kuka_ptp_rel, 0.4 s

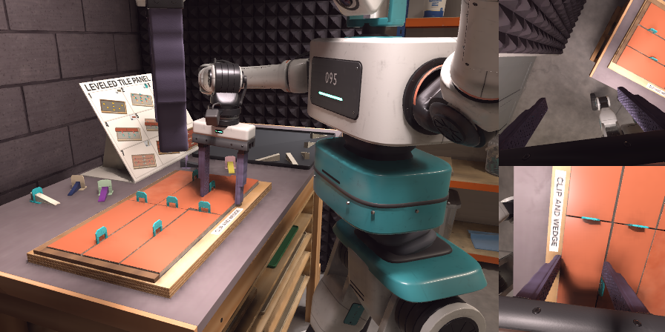R joints 85 41 -83 131 -94 97 34, 335 -142 940, 6 -3 -100, 81 -58 6, 75. L joints 140 41 -116 83 125 -103 37, 458 268 1193, 0 0 -100, 0 -100 0, 128. Torso joints 366. Base. Camera 475 686 1277, -23 -92 -31, -97 24 -1

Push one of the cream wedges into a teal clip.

R: GRIP(85.7)
